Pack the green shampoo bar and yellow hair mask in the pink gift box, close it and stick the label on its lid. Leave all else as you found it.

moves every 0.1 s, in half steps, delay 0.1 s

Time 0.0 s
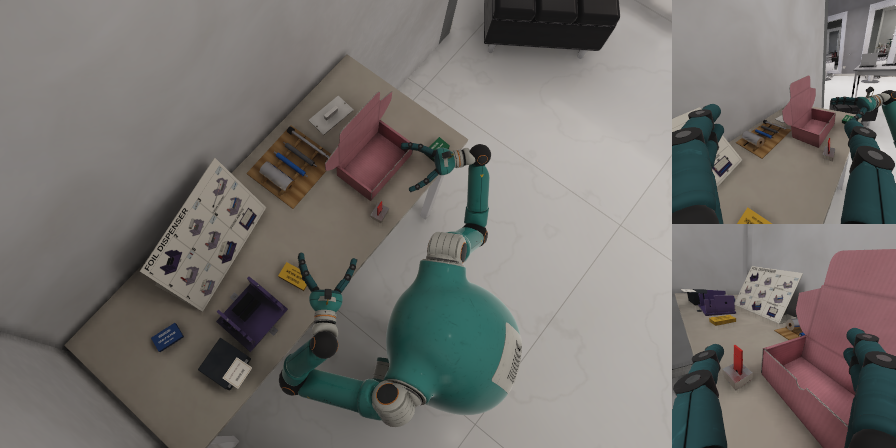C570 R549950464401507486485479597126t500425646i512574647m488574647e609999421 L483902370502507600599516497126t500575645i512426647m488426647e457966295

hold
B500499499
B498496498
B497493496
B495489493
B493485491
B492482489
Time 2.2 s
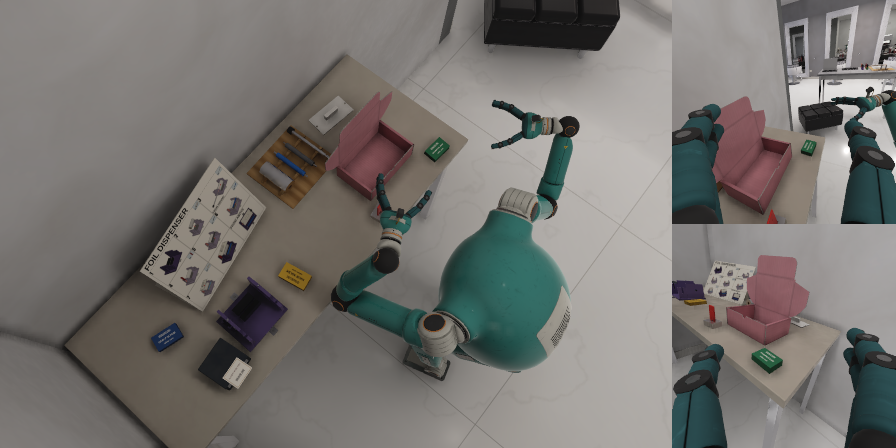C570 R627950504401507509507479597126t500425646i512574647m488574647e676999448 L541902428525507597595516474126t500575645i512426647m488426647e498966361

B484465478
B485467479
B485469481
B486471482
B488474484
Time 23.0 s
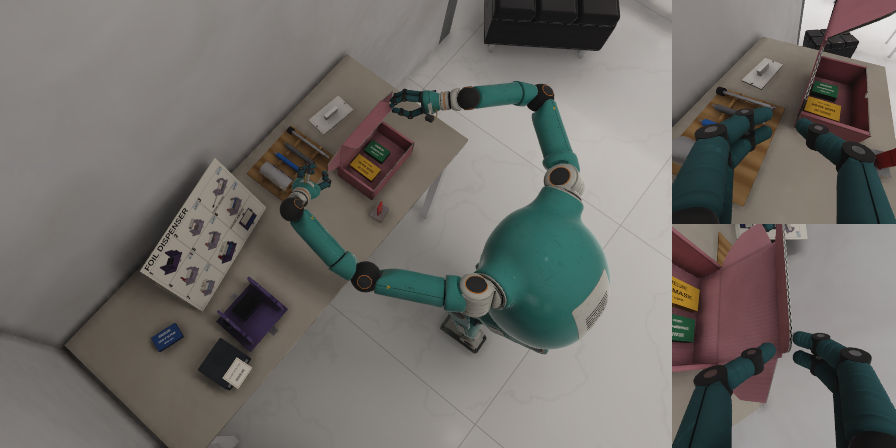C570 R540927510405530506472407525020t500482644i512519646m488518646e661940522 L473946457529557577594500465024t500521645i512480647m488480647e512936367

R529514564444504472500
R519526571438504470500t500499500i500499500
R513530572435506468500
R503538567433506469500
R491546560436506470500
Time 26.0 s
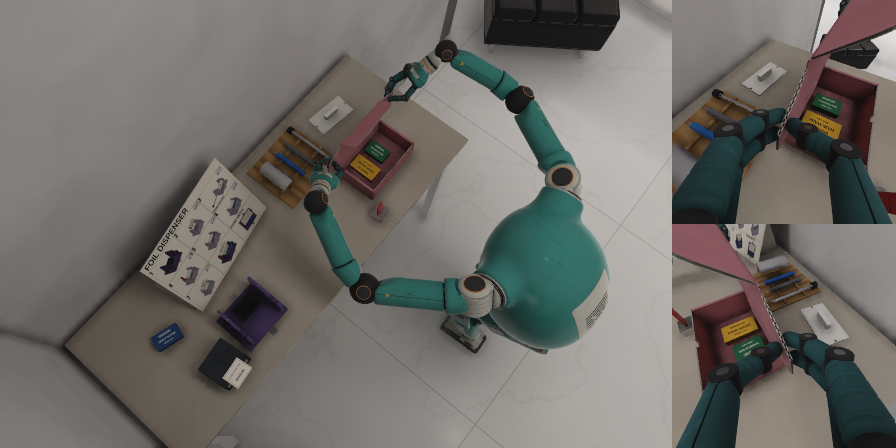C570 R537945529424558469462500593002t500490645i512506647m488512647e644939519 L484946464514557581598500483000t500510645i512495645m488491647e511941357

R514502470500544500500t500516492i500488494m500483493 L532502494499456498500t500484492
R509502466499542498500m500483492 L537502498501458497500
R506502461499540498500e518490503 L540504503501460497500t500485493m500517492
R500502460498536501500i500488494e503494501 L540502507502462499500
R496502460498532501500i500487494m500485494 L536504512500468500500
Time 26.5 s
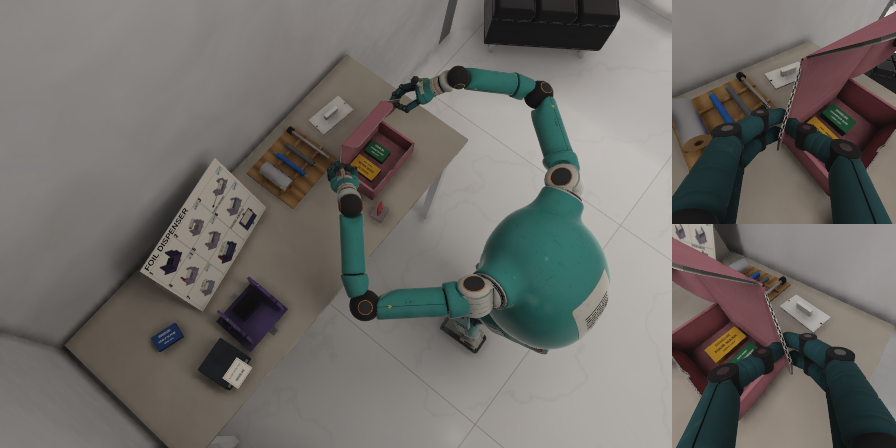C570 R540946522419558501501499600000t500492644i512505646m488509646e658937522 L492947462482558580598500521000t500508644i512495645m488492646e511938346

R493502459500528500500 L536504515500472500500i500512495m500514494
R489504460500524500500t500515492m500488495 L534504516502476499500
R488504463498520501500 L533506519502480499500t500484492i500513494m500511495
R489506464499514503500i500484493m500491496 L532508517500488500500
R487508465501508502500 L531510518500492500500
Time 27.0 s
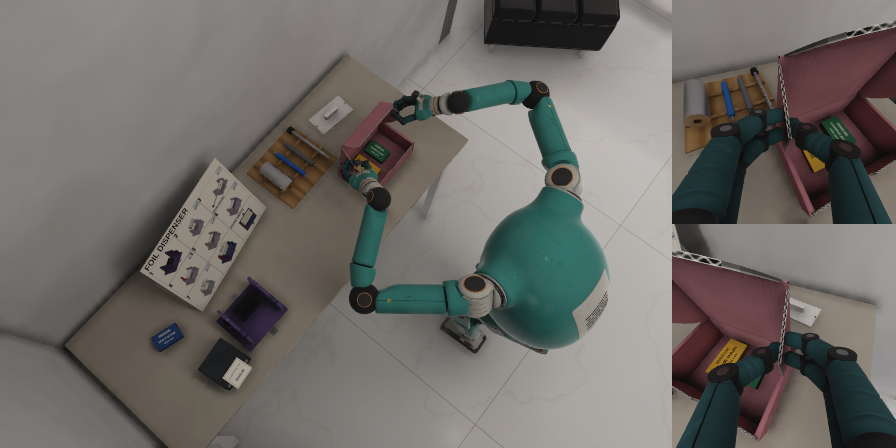C570 R539946514420556521526500597000t500492644i512508646m488506645e653936522 L500947465462556574589500545000t500509645i512493646m488495645e510938352

R489508471i500484493m500493496 L526510514i500513495m500509496
R489508476 L520510513
Rm500494497
hold
hold
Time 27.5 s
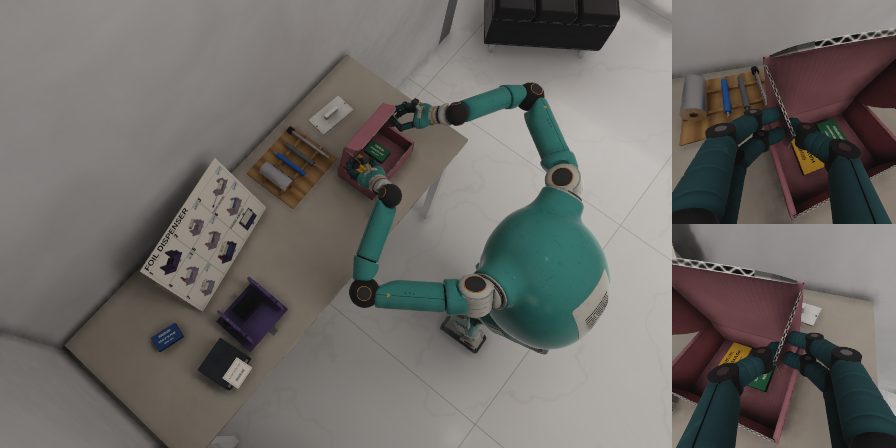C570 R539947509421555527532500595000t500491645i512512647m488505644e650937521 L505948467458555572586500550000t500509645i512488646m488495645e511940356

R494508487 L512510507499506498500
R499514484499492498500 L517514504i500518493m500508496
R505520478498490501500m500495498 L522520500500508500500
R508524476499488503500 L524524497503510501500
R512530474499488503500 L525528494504510500500
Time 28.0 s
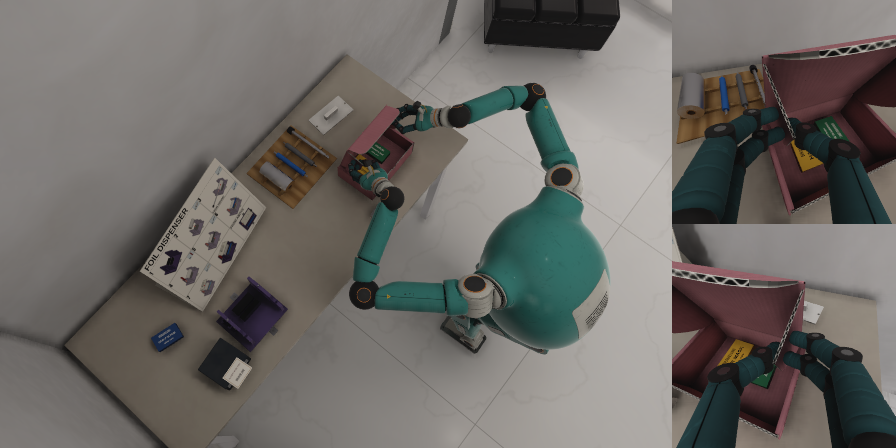C570 R540949507419553525530500595001t500492645i512514648m488506645e652938521 L507950466458553573587501549001t500509645i512487647m488494646e511941355

R513532475500490504500 L526530493503510501500
R514534477500492504500i500476490m500493497 L523534492504510502500
R513536480500492504500 L522534493506508501500
R513536482500492504500 L520536490506506501500
R513536487500494504500 L515534490504506502500
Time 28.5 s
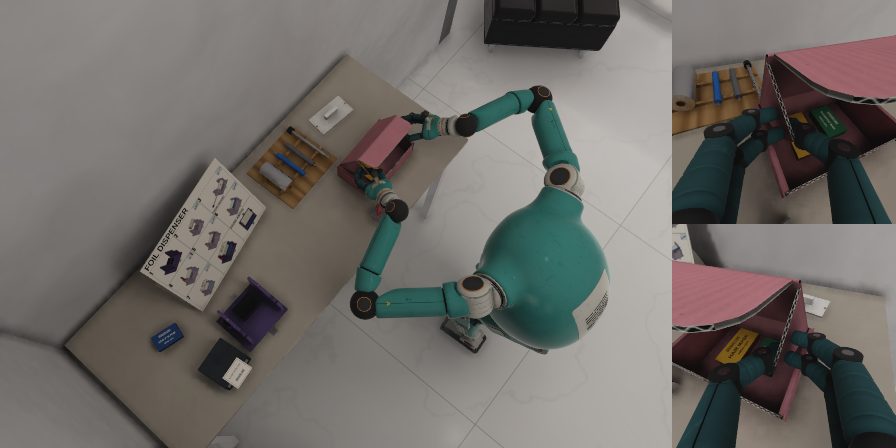C570 R545956503415548523526500597002t500492644i512514648m488507645e659944522 L512957462459548577588500547002t500508645i512486647m488494646e511946349

R513534494500494504500 L511534488503506501500t500485492i500525489e504512473
R513532499500496504500t500511494i500482493m500495498 L506532487503504501500
R510526501t500504498i500495498m500498499 L502524489503504501500
R508520502500498500500t500499500i500503501m500501500 L500518493
R504510502500498500500t500498500i500505501m500502500 L499510498500502500500
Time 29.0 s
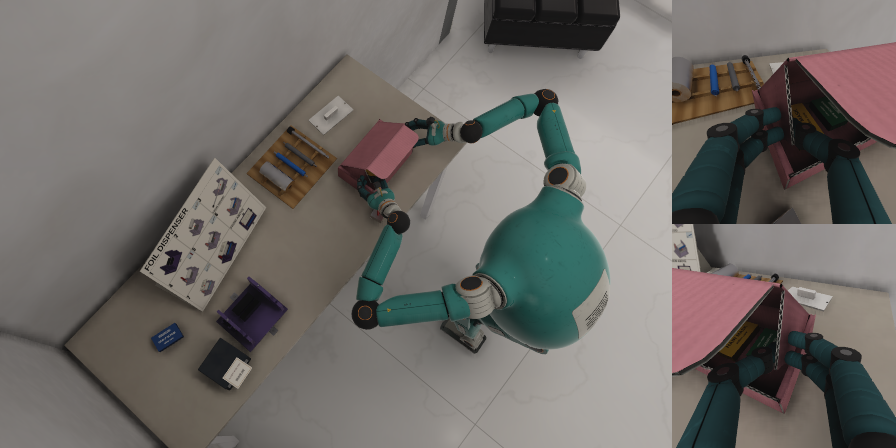C570 R549963502413544522524500597001t500491645i512512647m488508646e666949522 L513964458459544580589500545000t500509645i512490646m488494646e512950342

R503506501t500497500i500506501m500503500
R510502496t500496500i500506500m500504500
R520500487t500489500i500507499m500510500
R534498476i500504499m500510501
R546496471
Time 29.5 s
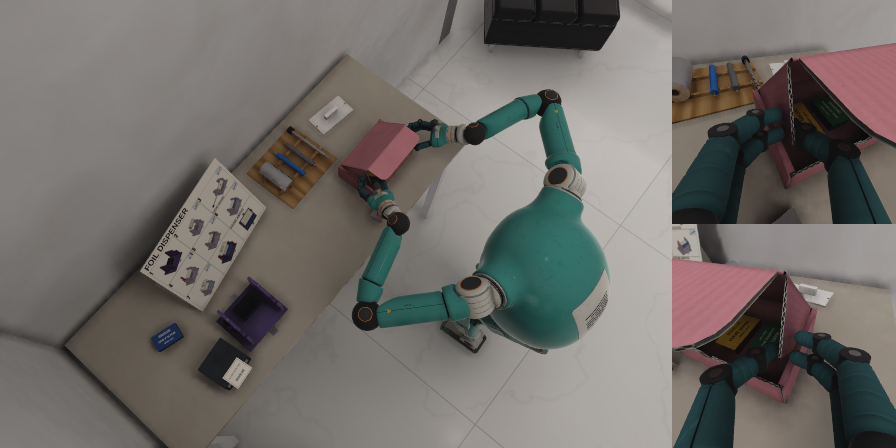C570 R553964500413544521524500597018t500483645i512520647m488515646e668949522 L513964458460543581589500545000t500509645i512491646m488494646e513951341

R552490486
R549480507499498498500t500495501i500503500m500505501e555456501
R531466537495494496500t500487501i500512500m500513501e559430500
R508456564488490493500t500481501i500519500m500519500
R476456574481486489500t500485500
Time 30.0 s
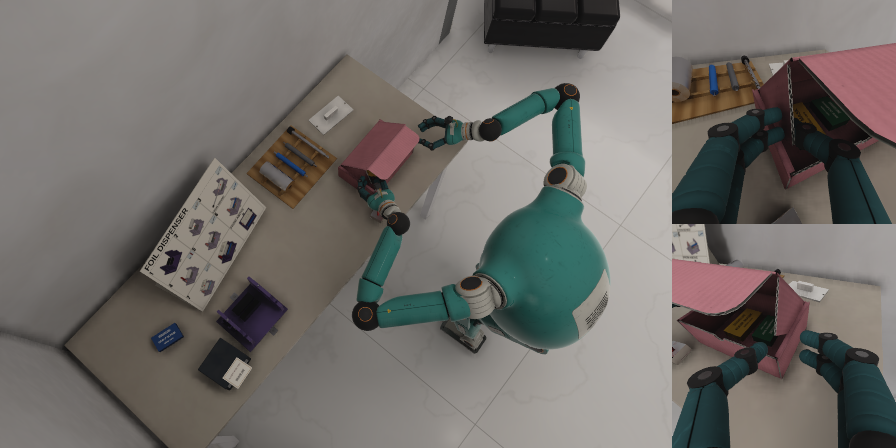C570 R564959502413546518521502598040t500471646i512528647m488527647e680940522 L513964458460543581589500545000t500509645i512491646m488494646e513951341

R452456578477482486500m500510499 L497504499t500484491m500508497
R431464563473480484500e430504509
R411474543470476483500
R396488516469474482500
R389500493469474482500
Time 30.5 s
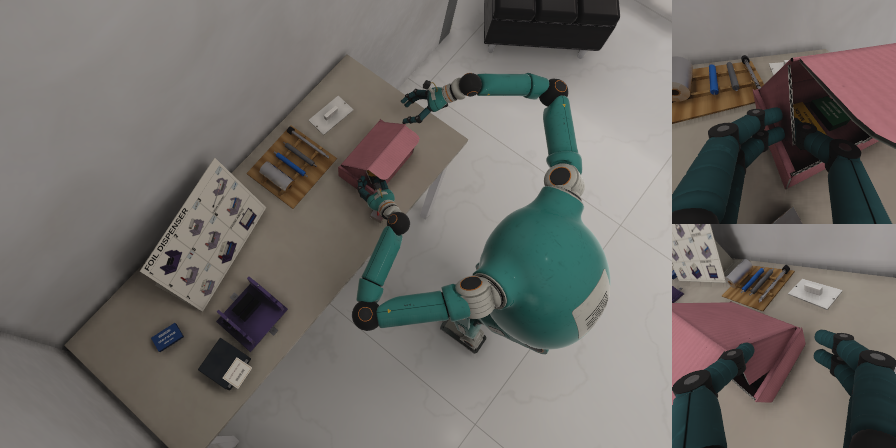C570 R547949518419558490505524597065t500459646i512540647m488540646e669935523 L513964458460543581589500545000t500509645i512491646m488495646e513951341

R388510474471476481500
R390522458475480483500
R395530446478484488500t500501500i500499500m500499500
R406542439482488490500
R422548441487492491500t500503500i500496500m500496500
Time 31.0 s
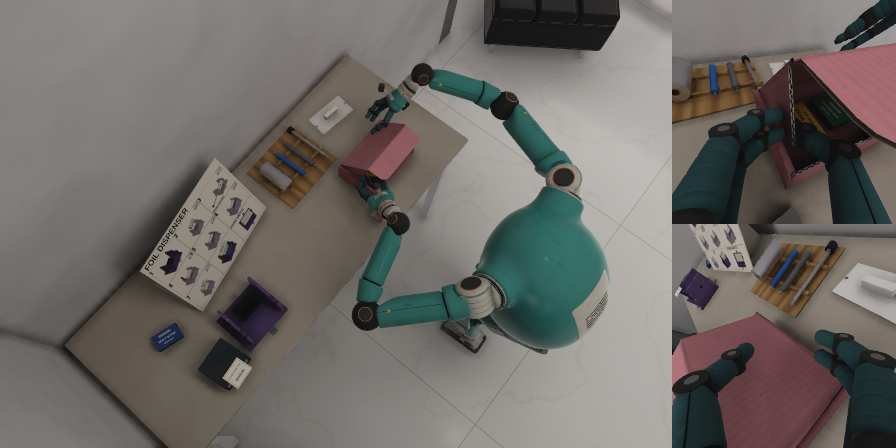C570 R518954507434563459491547588064t500459646i512540647m488540646e629938513 L513964458460543581589500545000t500509645i512491646m488495646e513951341

R448550455491494494500t500505499
R471550473495496496500t500503500
R491542489t500504499i500497499m500497500
R501532497t500500501i500499499m500499500
R503520501t500499500 Lm500506497
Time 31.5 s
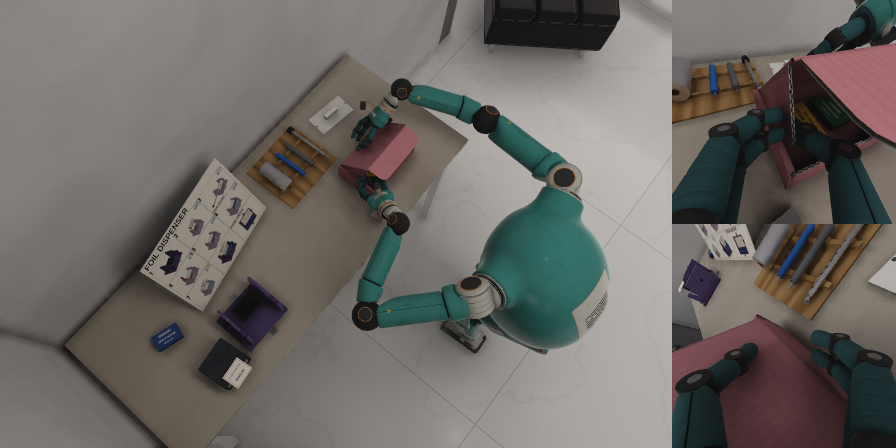C570 R509966498439563453489553584055t500464645i512536646m488536646e614941502 L513964458460543581589500545000t500510645i512491646m488495646e513951341

R503512501
R502506499i500500501
hold
hold
R502506499500500500500 Lt500491496i500510496m500503499
Lt500501500i500501500m500501500
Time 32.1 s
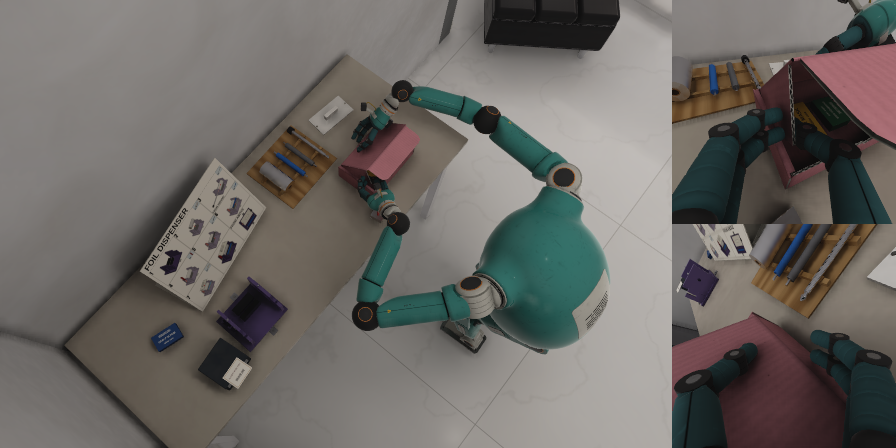C570 R509968498438563453490553584056t500463645i512536647m488536646e615943503 L513964458460543581589500545000t500510645i512491646m488495646e513951341

R503506501 Lt500501500i500498500m500499500
R503504501502500499500t500501500 Lt500502500i500497500m500497500
R506504501m500499500 L502502499t500503500i500496500m500496500
L507500493t500508499i500492500m500490500
R504504502502502499500 L521500482t500510499i500491500m500488500
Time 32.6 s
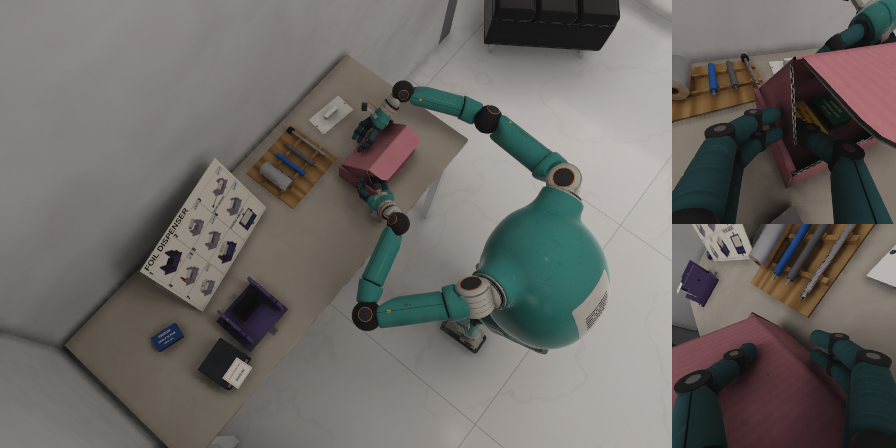C570 R509968498438563453490553584057t500462645i512536647m488536646e616943503 L514965457460544580590500545007t500514646i512488646m488491646e513951341

R504504502t500502500 L534498471t500507500m500490501
R504504502500500500500 L536496463m500494501
Rt500503500 L529490456
L510478449502498496500
L489464450504494491500t500504500i500495500m500495500e508448438
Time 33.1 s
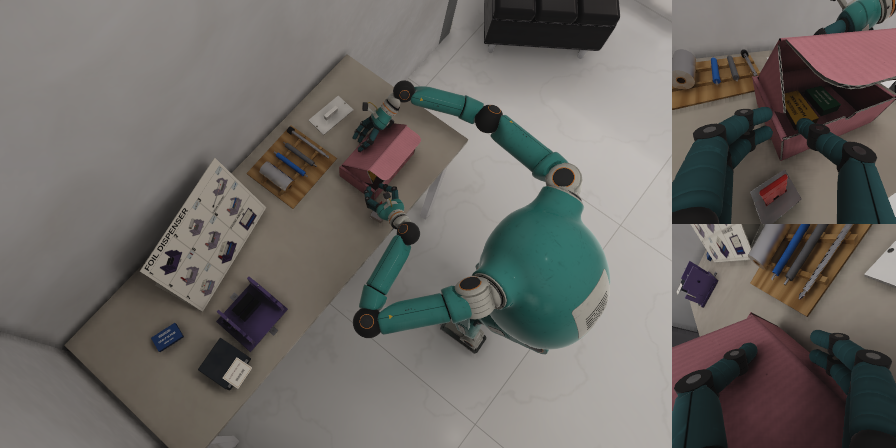C570 R510969498437562453491554584056t500463645i512536647m488535646e617944504 L521963448460544580589500545025t500522645i512480646m488480647e513949335

L477452460511484476500t500513500i500487500m500486500e509448451
L474440474519472462500t500516500i500483500m500483500e505462475
L476434489526460448500e496486505
L483430504531454437500i500493500e488502536
L498430520535450432500e481516581
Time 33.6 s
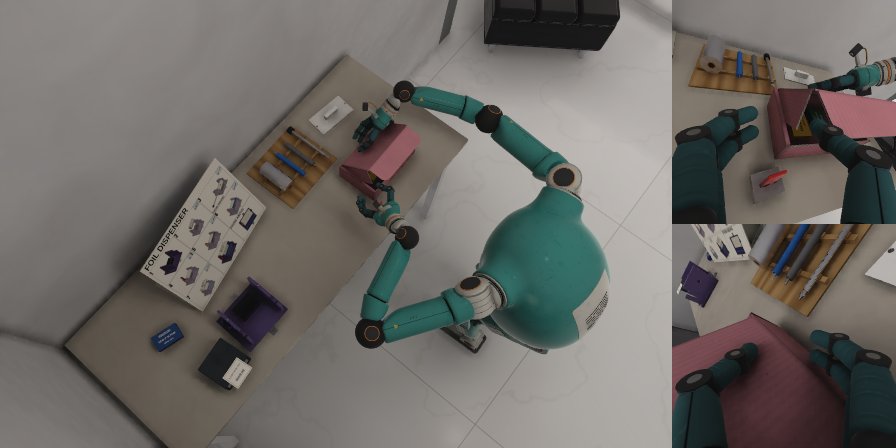C570 R510968498437562453491554584056t500463645i512536647m488535646e617943504 L516948440455544578570464561057t500537645i512464646m488464647e515939326

Rt500502500 L511434536534450434500e479518616
L524434553534450434500e484510646
L535440566534450434500e496496657
L544452572531452437500e507480645
Rt500503500 L549470573527456442500e514458619
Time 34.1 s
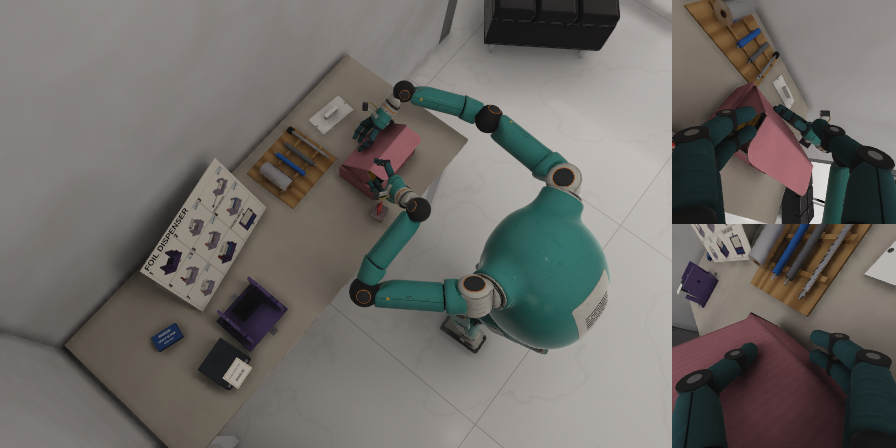C570 R510969498437563453491554584056t500463646i512536647m488535646e617944504 L521931453451551571502419559059t500539645i512462646m488462647e511942357

L553496573525464453500e516448585
L553518568520472461500e520470573
L544532555515480471500e518492555
L529542538510488482500e512498530
L513544520505494492500e502508506
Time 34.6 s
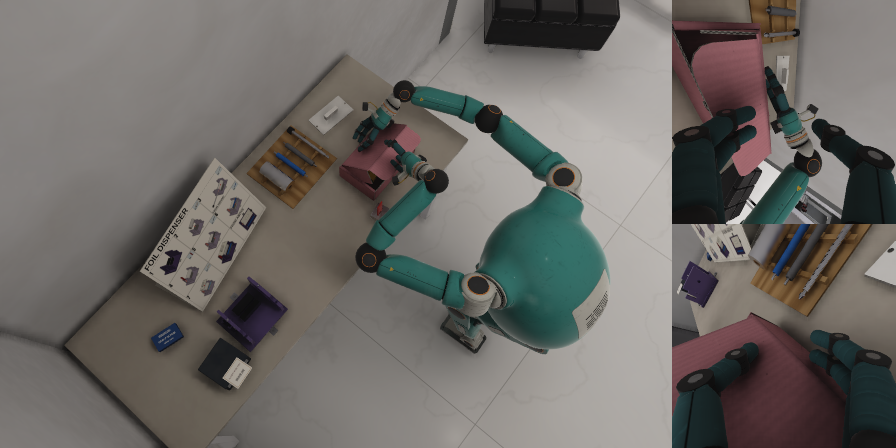C570 R510968498437562453491554584055t500464646i512536647m488535646e617944504 L534934470451556567458418538059t500539645i512462646m488462647e516933381

L499544510e497520495
L493542507e497524492
L488542510499500498500t500499500i500501500m500501500e495524489
Rt500501500 L483540514i500499501
Rt500501500i500501500m500501500 L479538516499500498500t500497500i500501501m500503500
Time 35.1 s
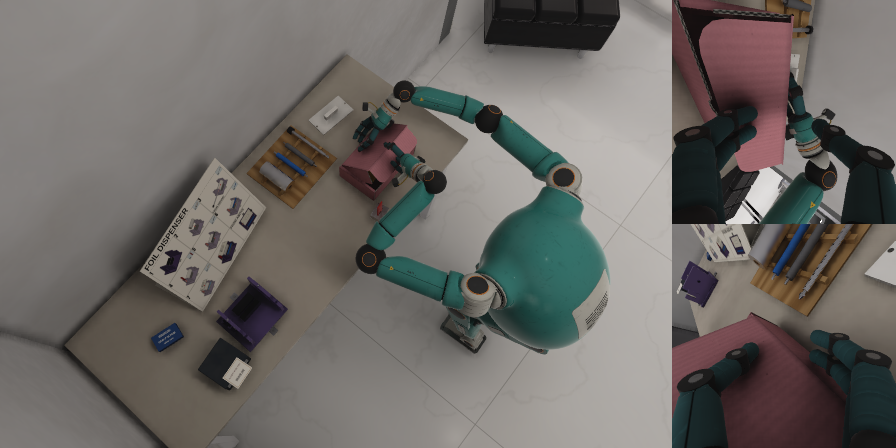C570 R510969498437563453491554584055t500464646i512536647m488535646e617944504 L533945473451557567455418537058t500538645i512465646m488462647e516937382

R500506500503498501500t500499500 L482538516498500497500t500495499i500503500m500504499
R500508500m500502500 L485540514497500495500t500489499i500508500m500509499
R501510497504496502500t500498500 L489544509497500495500t500483497i500513498m500513498
R501510497504496502500t500498500 L495546503497502495500t500484497i500512499m500513498
R501514497507494503500 L501542497497502495500t500492498i500507499m500507499
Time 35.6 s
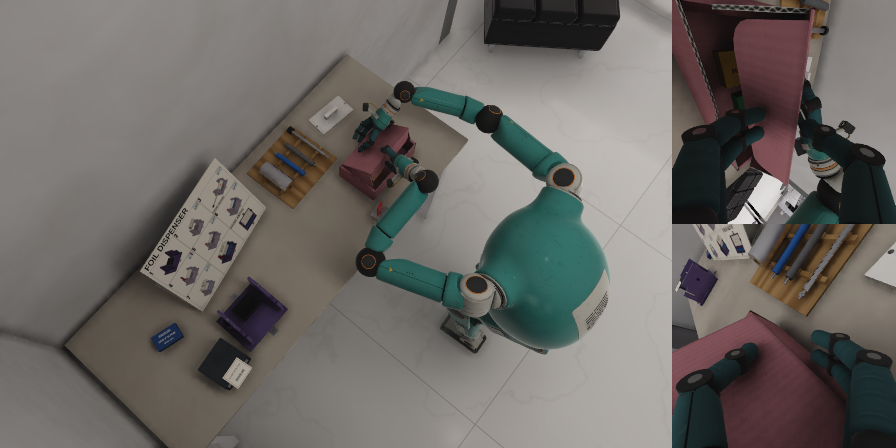C570 R510969498437562454489552585057t500463646i512536647m488537646e617944504 L531955476454560565452421539033t500524643i512475645m488474645e516943381

R501514497507494503500t500498500 L506538494496500498500t500502501i500500501m500499501
R501512497507494503500 L506530494497500499500t500507502i500498501m500494502
L504520495499500498500m500495501
R499508498 L501510497
hold
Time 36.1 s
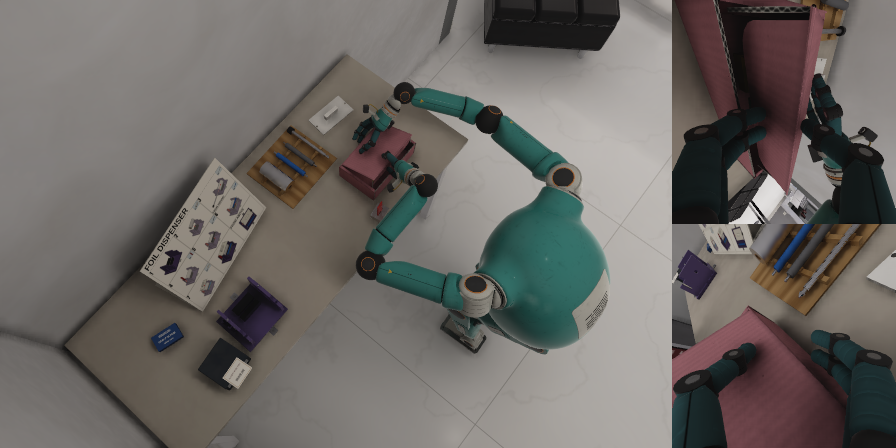C570 R510971498437563454485548586059t500461645i512536647m488537646e617945504 L532963474456563564450424541037t500527644i512473646m488473646e516947379

hold
Rt500501500
Rm500499500
R502506499503498501500t500502500 L500500500501500502500
R503506501503496501500t500501500i500499499 L506500498
R504506502503496501500t500504500i500497499m500497500 L511500495498498497500
R504506502506496501500t500502500i500500499m500499500 L515500493492498491500
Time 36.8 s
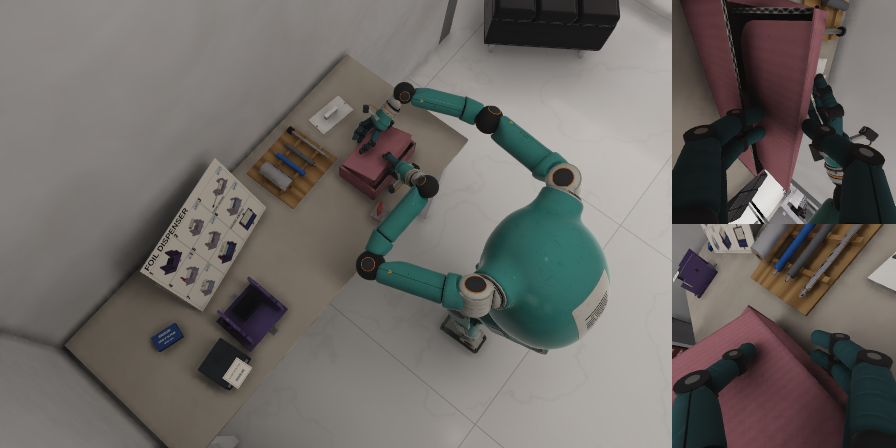C570 R510971498438562453483548586058t500461645i512536646m488536646e617945504 L533963473455563563450424541038t500528645i512472646m488472646e516948379

R504506502506496501500i500501500 L513500494485500484500
Rt500502500m500501500 L510500494480500477500
Rt500503500 L509504492483500480500t500499500i500501500m500499500
L509508492489500486500t500503500i500496500m500496500
R499500503t500504500 L510516494t500504501i500494501m500495501
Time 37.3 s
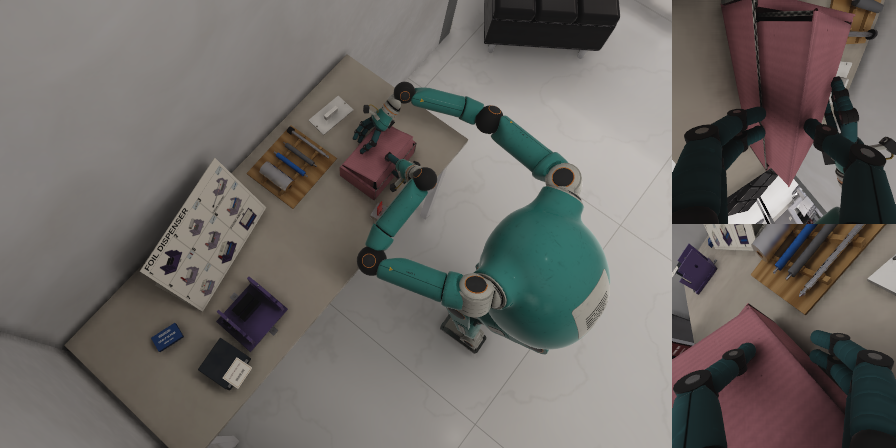C570 R511971498438563453481546587058t500461646i512536646m488536646e617945504 L536964471466577554439438549041t500530645i512473646m488472646e517946382

R499494503t500503500i500502500m500502500 L508524495500500500500t500504501i500494501m500495501
R497484502501498502500t500501500 L507532496503500505500t500502500
R496476500t500497500i500503500m500503500 L505536497508500509500t500501500i500498500
R496472500500500500500m500502500 L503538498508502509500
R497470499t500496500i500503500m500503500 L502540499506500506500
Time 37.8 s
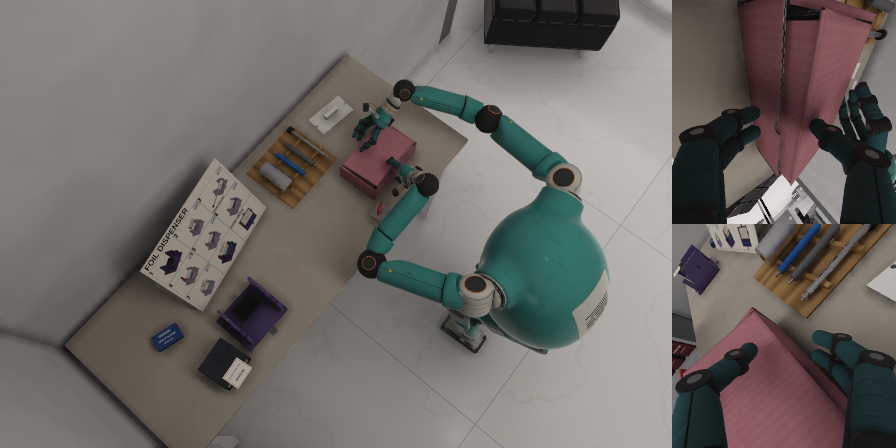C570 R510968499438563453480546587059t500462646i512538646m488538646e616944504 L538971470464575556441435548052t500536646i512467647m488467647e517950381

R497470499t500497500 L500538500503500505500
R497472502t500497500m500502500 L502534499502500503500e501514490
R497478502 L502526499501500502500
R497486499 L500518500t500498499
R500494500 Lt500496499
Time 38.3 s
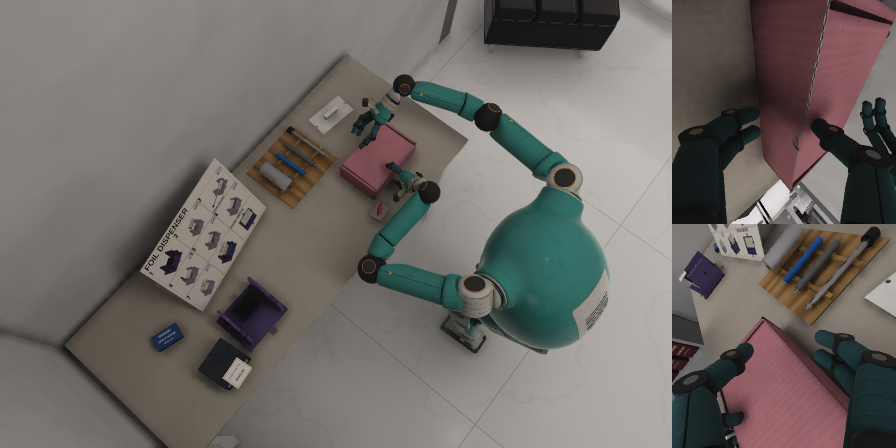C570 R510961499438563453481546587065t500458646i512540646m488540646e615939503 L539978470461571558443431545055t500539646i512466647m488467647e517955378

hold
Lt500493500
R498502501 Lt500492500
Lt500491500
hold
R497502502 Lt500490500
Lt500489500
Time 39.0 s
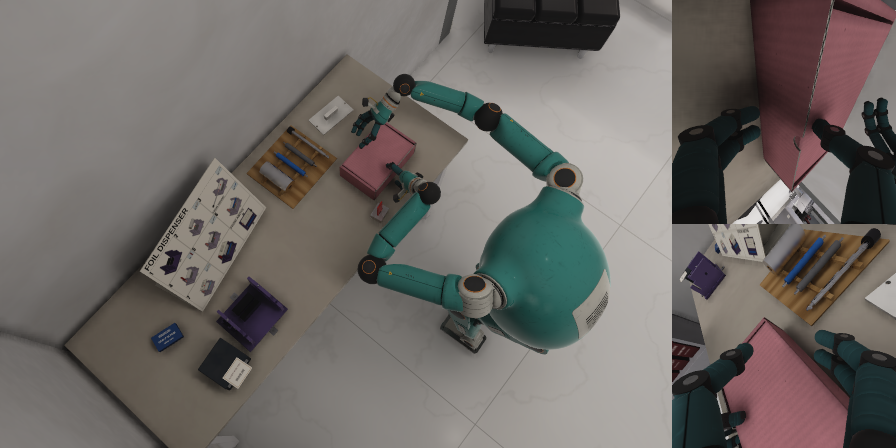C570 R510960499438563453481546587065t500458646i512540646m488540646e615939503 L539978470460570559444431545055t500539645i512466647m488467647e517955378

hold
Lt500489499
Lt500488499
hold
R504496507t500505500i500495500m500495500 L500510500t500488499
R511486517 L500500500t500487499
R520480528t500505500i500495500m500495500 L500482500t500487498
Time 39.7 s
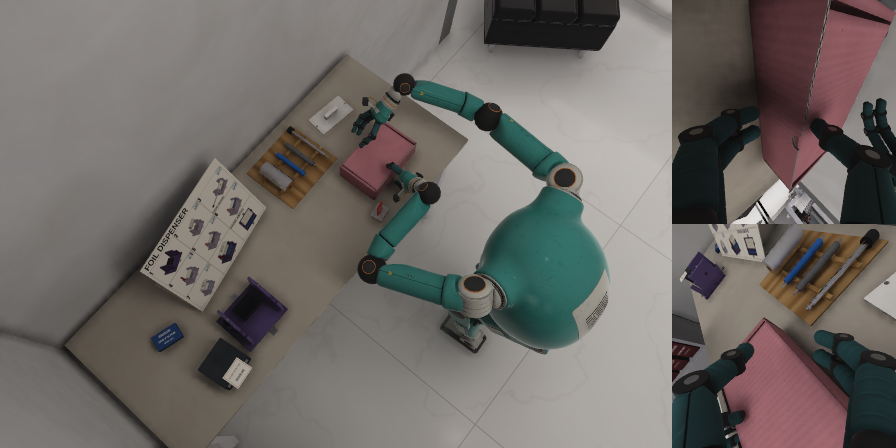C570 R510960500438563453481546587061t500460646i512538646m488538646e615938503 L539977470460570559444431545053t500537646i512466647m488467647e517955378

R527478535t500505500i500495500m500495500 L502456496
R525482532t500505500i500495500m500495500 L498430485501498490500t500500499i500509500m500505500
R516488521t500505500i500495500m500495500 L488416467503494479500t500507501i500511500
R507498507t500505500i500496500m500495500 L472422442506492465500t500508501i500505500m500505500
Rt500505500i500495500m500495500 L453434419511494450500i500504500m500506500
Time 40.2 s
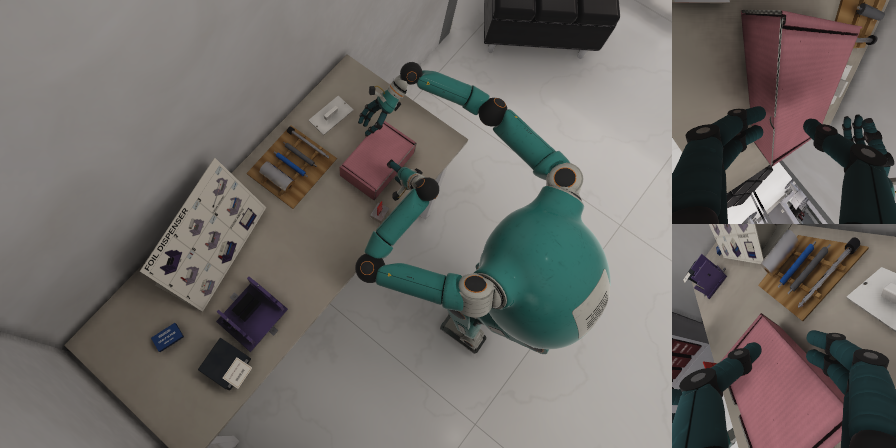C570 R515955506438563453481546587047t500468646i512531646m488531647e618936506 L538962465467574558435437543042t500531645i512474647m488470647e516949377

Rt500505500i500496500m500495500 L435452406517498444500m500506500
Rt500505500i500496500m500495500 L422468400524506449500t500497500i500502499m500502499
Rt500505500i500496500m500495500 L415486400527512461500t500490498i500506498m500505498
Rt500505500i500496500m500495500 L412502402527516478500t500495500i500501500m500501500
Rt500505500i500496500m500495500 L413512404523514492500t500496501m500501501
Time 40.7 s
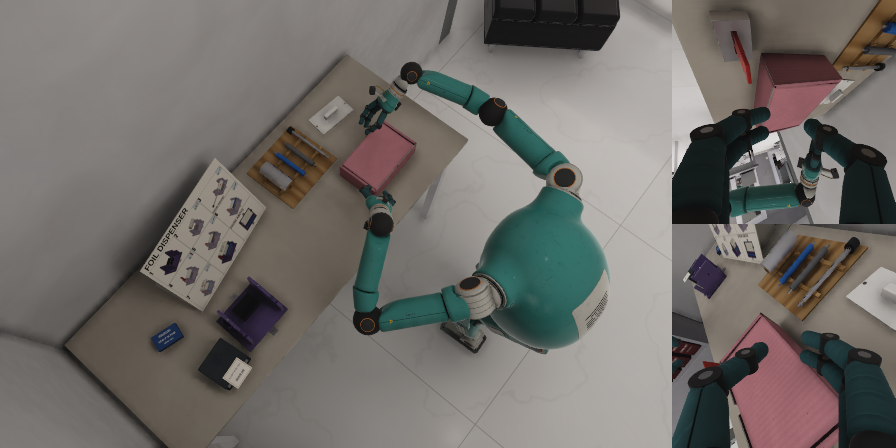C570 R515955506438563453481546587033t500475646i512525646m488524646e619936506 L519953439501568573415462537033t500528644i512479646m488477646e513952338

Rt500505500i500496500m500495500 L413520401519510504500t500497501e551540394
Rt500505500i500496500m500495500 L415522397515506512500t500495499i500503499m500504499e551540416
Rt500505500i500496500m500495500 L419522395508502516500t500488496i500509497m500510497e549536431
Rt500505500i500496500m500495500 L423520395503498519500t500499500i500499500m500499500e544530443
Rt500505500i500496500m500495500 L427518393500496522500e543526451
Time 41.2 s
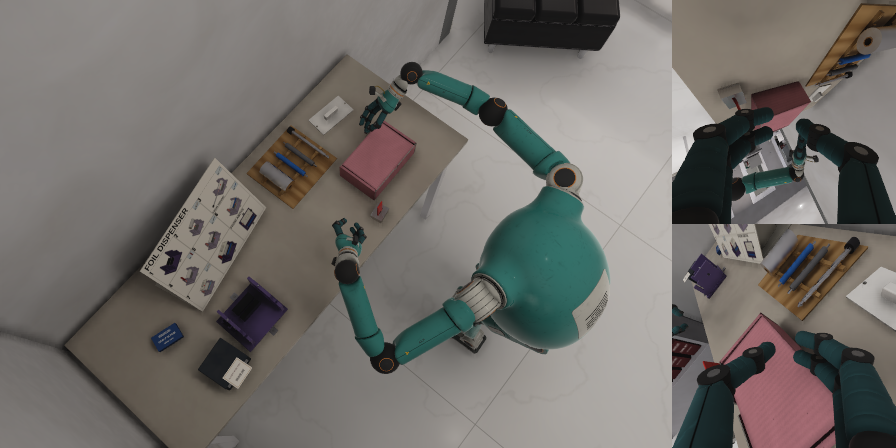C570 R516955507438563453481546587018t500483646i512519646m488517647e619936506 L497957412502558582421451537020t500519643i512483645m488482645e526961310

Rt500505500i500496500m500495500 L430516390498492523500t500505502
Rt500505500i500496500m500495500 L432512389496490524500
Rt500505500i500496500m500495500 L432514387493488526500
Rt500505500i500496500m500495500 L435510387490488525500
Rt500505500i500496500m500495500 L436508389490486525500
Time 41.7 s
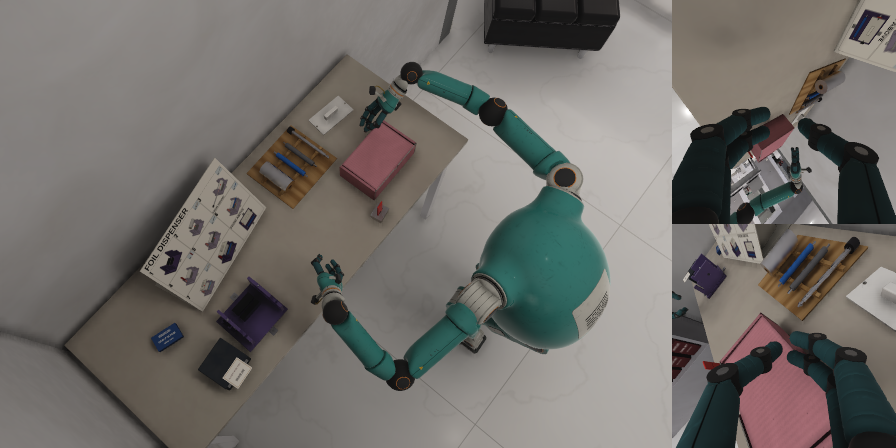C570 R516955507438563453481546587004t500490646i512514646m488510647e619936506 L478961382483558580431435532029t500524645i512478646m488477646e537966298

Ri500496500m500495500 L437506386490484525500e528510477
Ri500496500 L438506385488484526500e526512481
Ri500496500 L440504387487482527500
Ri500496500 L441502386487480527500
Ri500496501 L441502386486480526500
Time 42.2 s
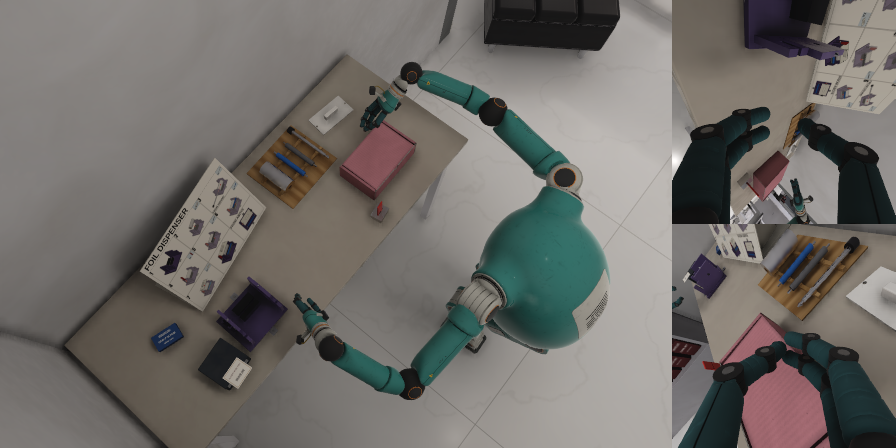C570 R516955507438563453481546587000t500494646i512508646m488505647e619936506 L461962351457558569444423531029t500524645i512478646m488477646e545968292

Rt500505498i500498499m500495498 L442502387486480526500
Rt500510495i500495497m500492496 L446500392487480525500
Rt500512494i500493496m500491496 L456500409490482521500
Rt500509495i500494497 L468498435491488515500
Rt500504498i500499499m500496498 L481500462494492509500e501504502
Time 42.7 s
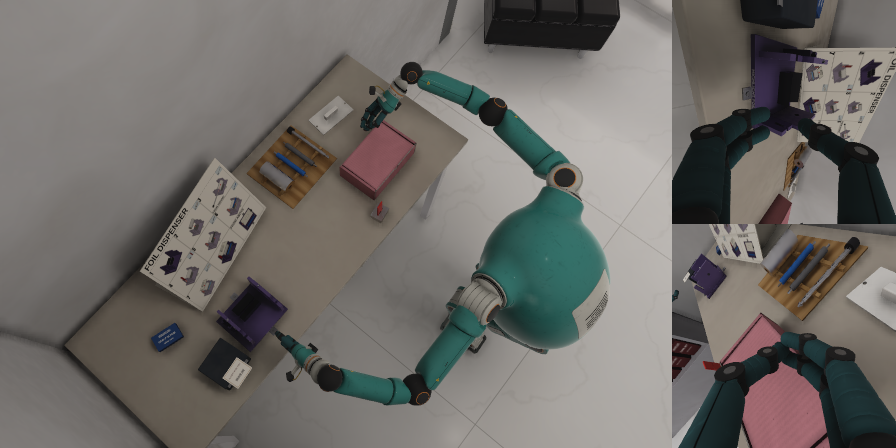C570 R516955507438563453481546587000t500497644i512505645m488503646e619936506 L447962323435554554456416531029t500524645i512478646m488477646e549968288

Rt500501499i500501500m500498499 L491500487498496504500
Rm500499499 L499500498
Rt500501499
Ri500499500
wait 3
R502498499t500502500m500497500
hold
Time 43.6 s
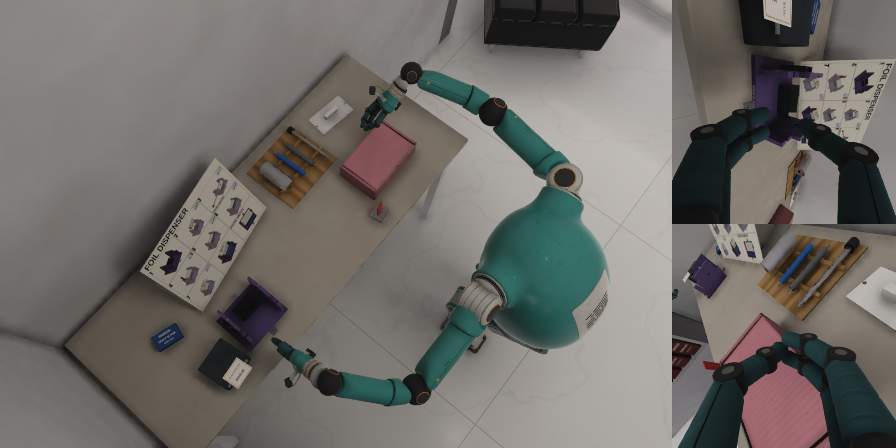C570 R516955506438563453481546587000t500496644i512506646m488504646e619936506 L445962319433553551458415532029t500524645i512478646m488477646e549968288

R500500500
hold
Ri500500499m500498499
Ri500501500
Ri500500501
Ri500499500
hold
Ri500500499 B500504500
B500510500
B500518500
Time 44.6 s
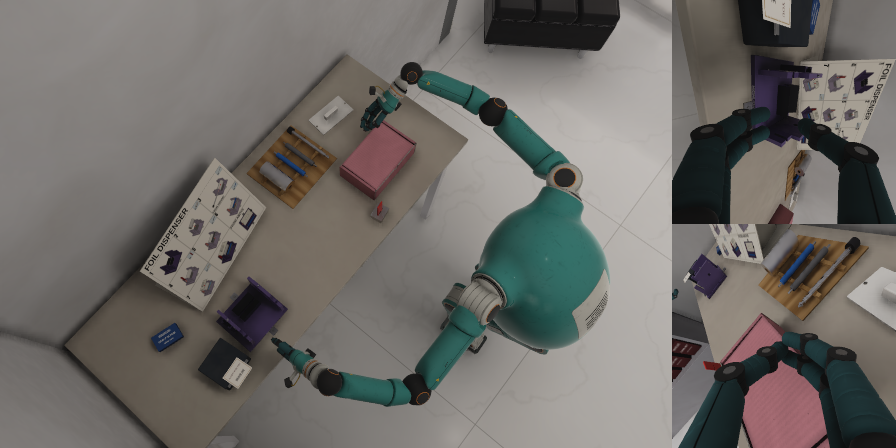C570 R515955506438563453481546587000t500496645i512506646m488504647e618936506 L445961319433553551458415532029t500524645i512478646m488477646e549968287

Ri500499500 B500524500
Rt500502499 B500529500
B500532500
B500533500
B500531499
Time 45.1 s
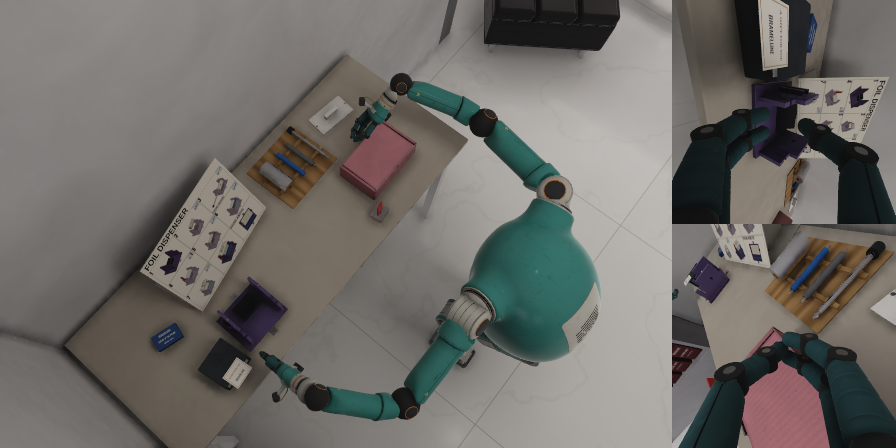C570 R506955495438563453481546587000t500496645i512506646m488504647e610936496 L435962308433553551458415532029t500524645i512478646m488477646e541968277

B500528499
B500522500
B500516500
B500508500
hold
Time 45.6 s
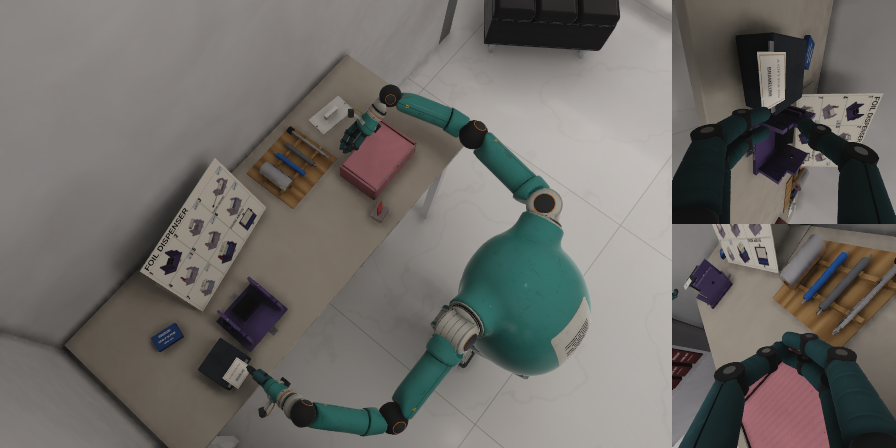C570 R498955485438563453481546587000t500496645i512506646m488504647e601936485 L427962298433553552458415532029t500524645i512478646m488477646e531968267

hold
hold
hold
hold
hold
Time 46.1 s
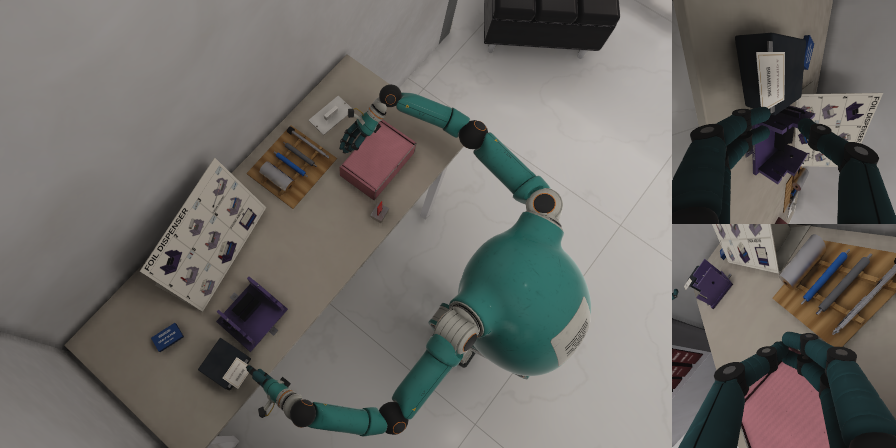C570 R498955486438563453481546587000t500496645i512506646m488504647e601936485 L427962299433553552458415532029t500524645i512478646m488477646e531968267

hold
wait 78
L495504489
L490510473
L484520460500502500500
L479530456
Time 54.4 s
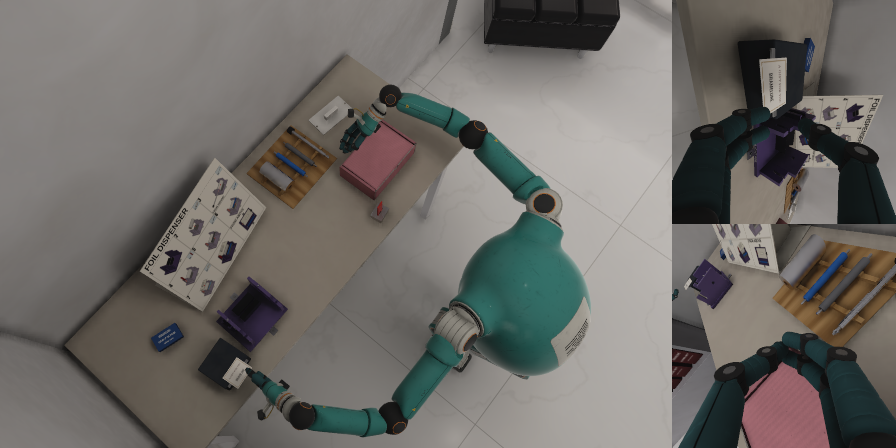C570 R498955486438563453481546587000t500496645i512506646m488504647e601936485 L426963296433553552458415532029t500524645i512478646m488477646e531968267

L475540468500502500500t500496499i500502499m500503499
L474546488t500497500i500502500m500503500
L473536506t500496500i500509500m500510500
L472522516t500497501i500503501m500504501
L473508517t500496500i500504500m500505500
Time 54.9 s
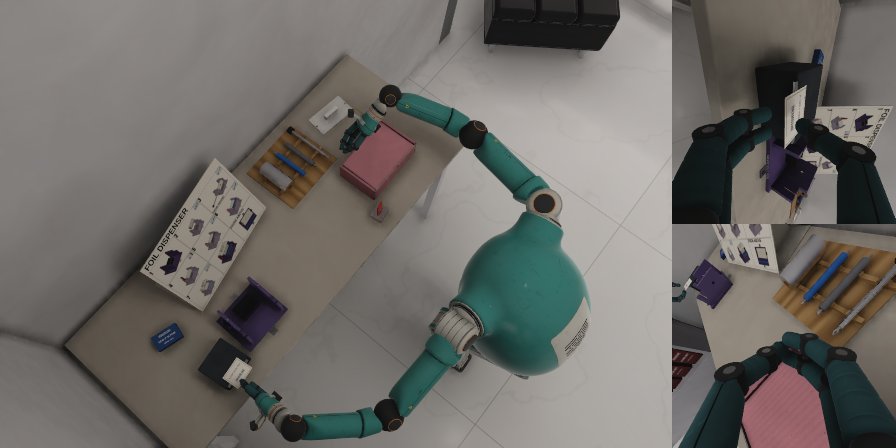C570 R498955486438563453481546587000t500496645i512506646m488504647e601936485 L420973290434553553458415533023t500520645i512480646m488481646e528968270

L478502514t500496500i500504500m500505500
L487500509t500495500i500505500m500505500
L493498504t500496500i500504500m500505500
Lt500496500i500505500m500505500
L498498501t500495500i500505500m500505500
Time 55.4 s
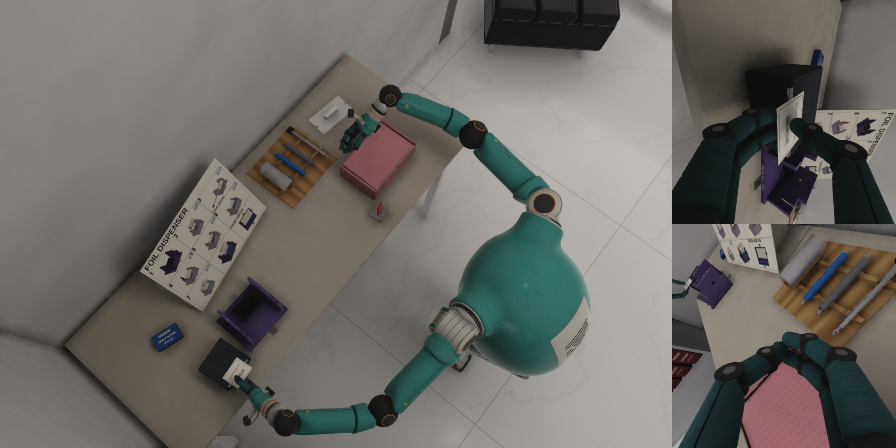C570 R498955486438563453481546587000t500496645i512506646m488504647e601936485 L415974293434553553458415533009t500514645i512487646m488488647e524967272

L500498500i500505500m500505500
Lt500495500i500505500m500505500
L500496500t500495500i500505500
L498494501t500495498i500504499m500505498
L497488502t500483490i500513493m500514492
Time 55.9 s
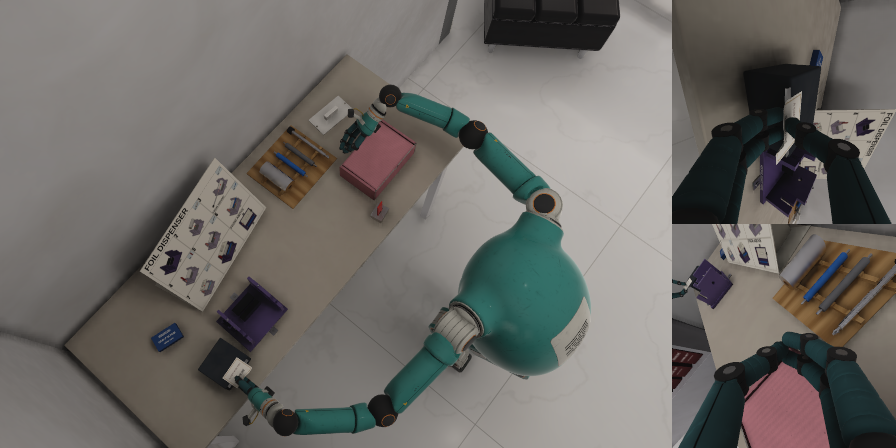C570 R498955486438563453481546587000t500496645i512506646m488504647e601936485 L415973293434553552458415533000t500509646i512493647m488494647e524966272

L495482503t500474482i500521487m500523486
L493472504t500473480i500521487m500527483e488490508
L490464506t500475483i500517491m500531482
L487458509i500516491m500531481
L487468509500500500500t500478486i500516491m500524486
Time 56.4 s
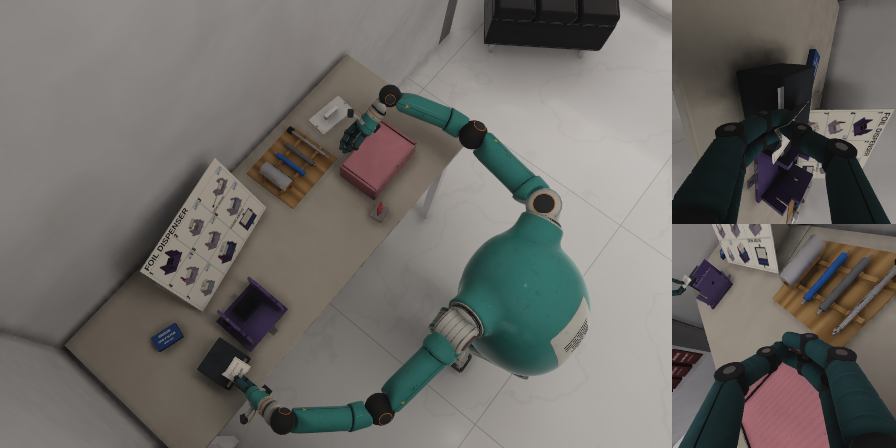C570 R498955486438563453481546587000t500496645i512506646m488504647e601936485 L413968295434553553458415533000t500502642i512499644m488496646e521964273

L485470514t500484491i500514493m500519489
L490466521t500488494i500511494m500516491
L506462539503502501500i500512494
L523458561506504501500t500486492i500513493m500515492
L540462586509506499500t500485491i500514492m500517491
